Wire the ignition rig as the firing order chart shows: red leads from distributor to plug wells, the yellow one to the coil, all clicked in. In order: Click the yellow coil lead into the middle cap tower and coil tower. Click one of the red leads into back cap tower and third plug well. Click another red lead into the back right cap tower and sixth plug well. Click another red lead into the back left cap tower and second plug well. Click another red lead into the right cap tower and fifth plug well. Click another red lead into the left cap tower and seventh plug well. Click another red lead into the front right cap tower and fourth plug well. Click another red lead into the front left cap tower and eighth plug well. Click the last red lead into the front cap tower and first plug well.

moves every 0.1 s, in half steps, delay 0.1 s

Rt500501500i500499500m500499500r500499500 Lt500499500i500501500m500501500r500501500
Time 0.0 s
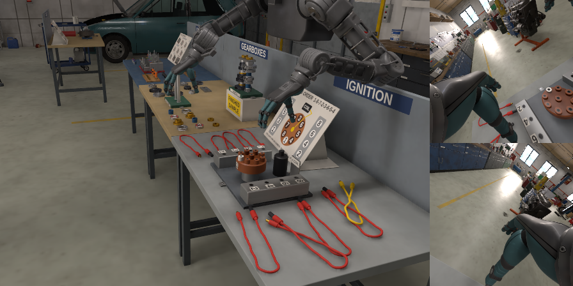C523 R472593604500600500406500466096t515488623i521606624m504606625r487607622e492552704 L555599533501600500594499533096t515512623i521394624m504394625r487393622e656563581

R500502500t500512501i500488501m500488500r500488500 L497500497500504500500t500489501i500512501m500512500r500512500
R498504501t500511501i500487501 L491498492501512497500i500513501
R498506501t500515501i500487501m500488500r500489500 L487496492501520496500t500485501i500513501m500512500r500512500
R500508500500498500500t500513500i500488500m500488500r500489500 L484492497501528496500t500487500i500512500m500512500r500512500
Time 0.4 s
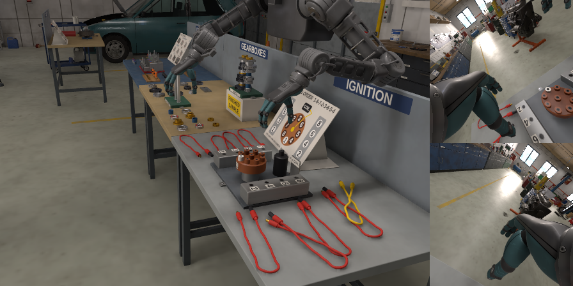C523 R471594604500600500406500466079t515500624i521592625m504595625r487595622e492553704 L554599532502600501596498526079t515500624i521408625m504406625r487405622e655562576

R502512499500496500500t500513500i500488500m500488500r500488500 L484490507503534495500t500487500i500512500m500512500r500512500
R501514497497494499500t500512500i500490500m500488500r500488500 L484488516504538494500t500488500i500510500m500512500r500512500
R503514495497494499500t500511500i500489500m500488500r500488500 L486486521504540494500t500488500i500511500m500512500r500512500
R503514497497492499500t500510500i500488500m500488500r500488500 L486486528504540494500t500490500i500512500m500512500r500512500
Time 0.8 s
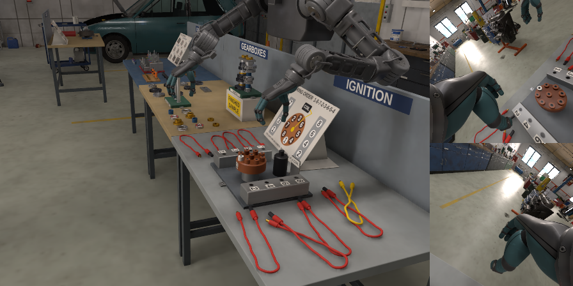C523 R472597603500600499407500463049t515515624i521579626m504580625r488580622e493554705 L550596535506600502600494501049t515485624i521421626m504420625r488420622e653559566

R504516494497492499500t500509500i500488500m500488500r500488500 L487484532504540492500t500491500i500512500m500512500r500512500
R503516495497492499500t500509500i500494500m500495500r500495500 L486482534504540494500t500492500i500506500m500505500r500505500
R504516494497490499500t500503500i500496500m500495500r500495500 L487482538504542494500t500497500i500504500m500505500r500505500
R504518494497490499500t500503500 L488482542504542494500t500497500
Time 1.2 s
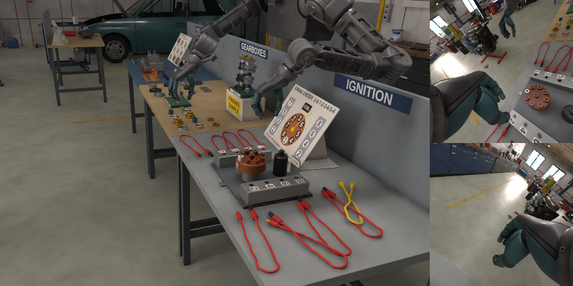C523 R473600602501600498410500457029t515525625i521568626m504570625r488570622e493555706 L548593541511599502596490472029t515475625i521432626m504431625r488430622e649555556

R506520494497490499500t500502499i500497499 L487482544504540494500t500498499i500503499
R506520492497490499500t501508498i500495498m500497499 L485482545504540494500t500492498i500505498m500503499
R506520494497490499500t500501500i500501500m500499500 L486482549506540494500t500499500i500499500m500501500
R506520492497490499500i500502501 L487482551507540496500i500498501
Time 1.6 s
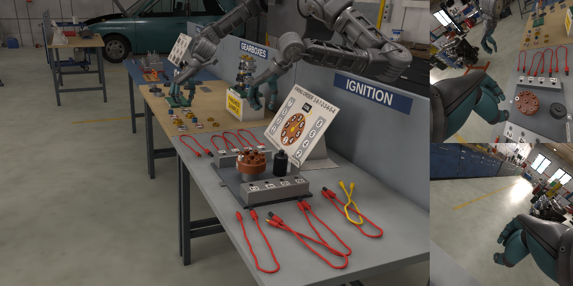C523 R474604600502600496413500451020t516530623i521564624m504566625r488568622e494556707 L545589551515599501583488446020t515471623i521436624m504434625r488433622e643551547

R506520492497488499500i500503501m500501500 L488480552507540496500i500497501m500499500
R508522491497488499500 L488482554505540496500
R508522491497488499500 L486480555505540496500
R508524491497488497500 L486482559507540496500
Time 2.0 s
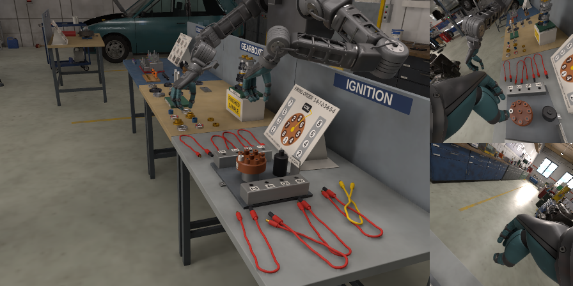C523 R475608599504600495417500444025t515527624i521567625m504567625r488568622e495557707 L542585562518598500565488425025t515473624i521433625m504433625r488433622e635546539

R507524489497486497500 L486482559507540496500
R508524491497486499500e500500500 L484482562507540496500
R510524491497486499500 L485482564507540496500
R508526491497486499500 L484482566506540498500
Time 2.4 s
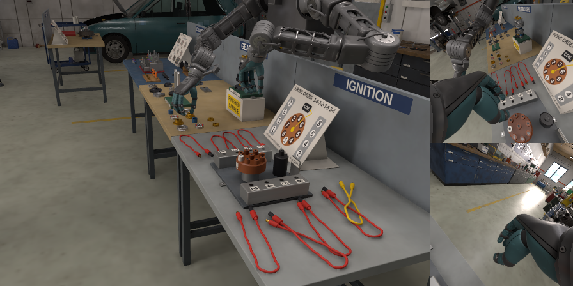C523 R477613597505600494423500436025t515527624i521567625m504567625r488568622e495558707 L540581574522598499540490409025t515473624i521433625m504433625r488433622e622540530

R509528489497484499500 L483486569506540498500
R509528489497484499500 L481486571508542498500
R509530489497484499500 L479488572508540498500
R511530490497484499500 L479490572506540500500
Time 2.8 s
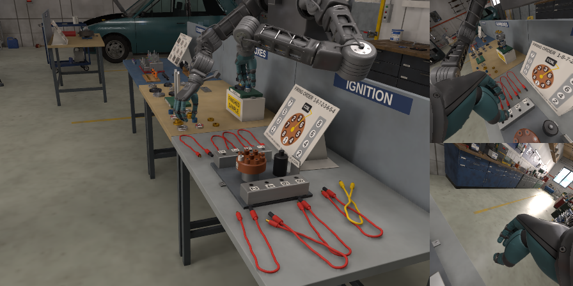C523 R479619594507600493431500428025t515527624i521567625m504567625r488568622e496559706 L536578588522597497513494401025t515473624i521433625m504433625r488433622e605551533

R513534489497482499500 L478496575506540500500
R513534487499480498500 L477500577506542500500e403532532
R513534489499480498500 L474506574506538500500e408518528
R513534489497482499500 L472514564504534501500e417504523
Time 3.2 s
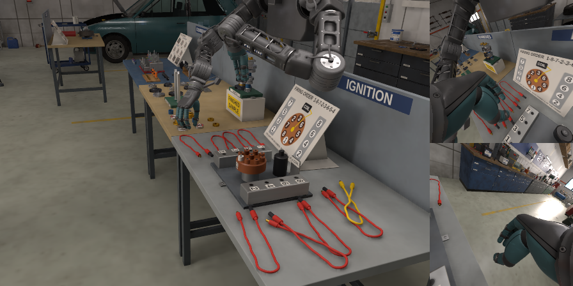C523 R482626592509599494441500419025t515527624i521567625m504567625r488568622e497560704 L531578603521598495484498401025t515473624i521433625m504433625r488433622e586558539

R513532494497486499500 L473524551504528501500e436502523
R509526495499490498500 L472532537503518501500e455506523
R507516496 L480526521503510501500
L492514509
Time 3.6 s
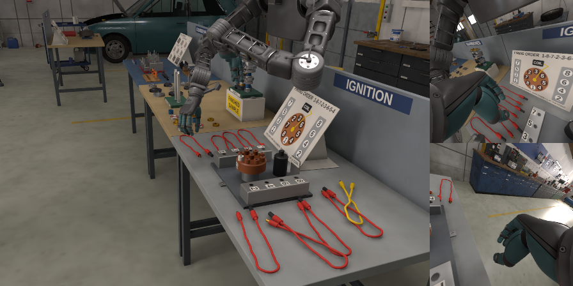C523 R484631591511599494447500415025t515527624i521567625m504567625r488568622e499560703 L526584611520598494470500405025t515473624i521433625m504433625r488433622e576559544

hold
L499500498
R498500501
hold
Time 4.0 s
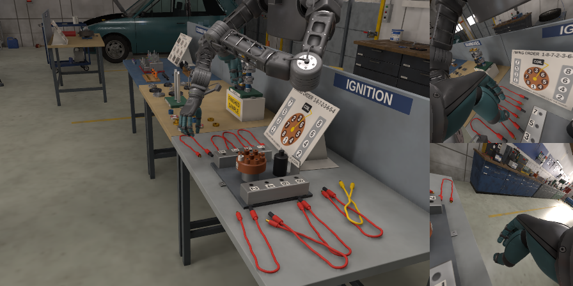C523 R484631591511599494447500415025t515527624i521567625m504567625r488568622e499560703 L525584611520598494470500405025t515473624i521433625m504433625r488433622e575560544

hold
Le496484489
Le491462471
Le488444462
Le486438463
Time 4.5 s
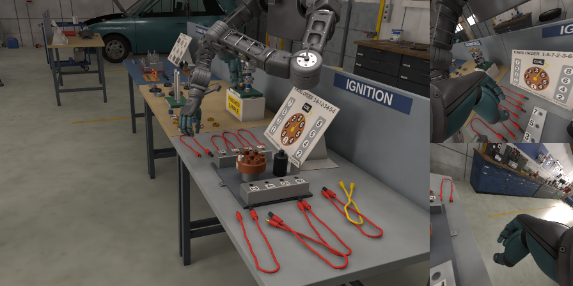C523 R484631591511599494447500415025t515527624i521567625m504567625r488568622e499561703 L525584611520598494470500405025t515473624i521433625m504433625r488433622e574553539

L502500499e487436466
Le486438471
Le486440475
Le485440480
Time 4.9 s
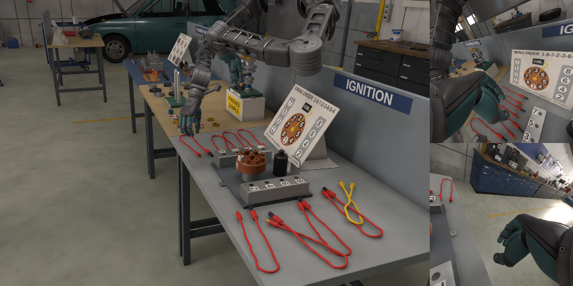C523 R484631591511599494447500415025t515527624i521567625m504567625r488568622e499561703 L526584611520598494470500405025t515473624i521433625m504433625r488433622e571541533

Le486442483
Le485442486
L500502500e484442489
Le484442490
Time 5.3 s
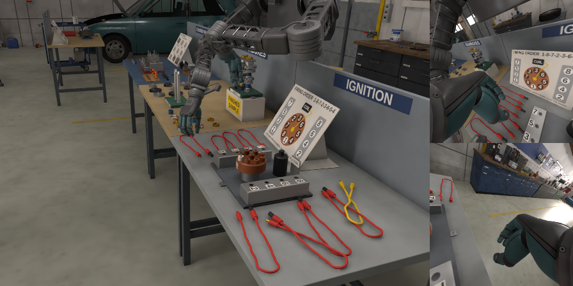C523 R484631591511599494447500415025t515527624i521567625m504567625r488568622e499561703 L525584612519598494470500405025t515473624i521433625m504433625r488433622e568529530

L499500498e484442495
Le484442497
L502500499e482444502
L502500499499500498500e489460499
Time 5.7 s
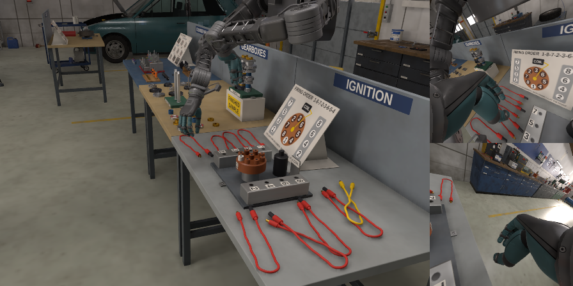C523 R484631591511599494447500415025t515527624i521567625m504567625r488568622e499560703 L525584611519598494470500405025t515473624i521433625m504433625r488433622e565517529

hold
hold
hold
B500500501
B501500505
